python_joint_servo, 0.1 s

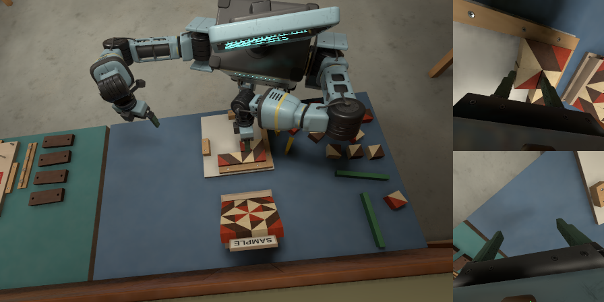R joints 143 67 -84 105 105 -112 41, 457 -382 171, -1 0 -100, 0 100 0, 110. L joints 145 13 -99 118 93 -86 34, 412 18 64, 27 10 -96, 90 34 28, 53. Torso joints 312. Base. Camera 795 122 937, -35 -18 -92, -27 96 -9
right.servo_j([2.501, 1.168, -1.473, 1.832, 1.834, -1.947, 0.722])
right.gripper.move(0.110)
left.servo_j([2.528, 0.230, -1.723, 2.067, 1.626, -1.505, 0.598])
left.gripper.move(0.053)
torso.move(0.312)
base.move(0.000, 0.000, 0.000)

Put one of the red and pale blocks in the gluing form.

right.servo_j([2.501, 1.168, -1.473, 1.831, 1.834, -1.947, 0.722])
left.servo_j([2.524, 0.237, -1.725, 2.054, 1.623, -1.504, 0.580])
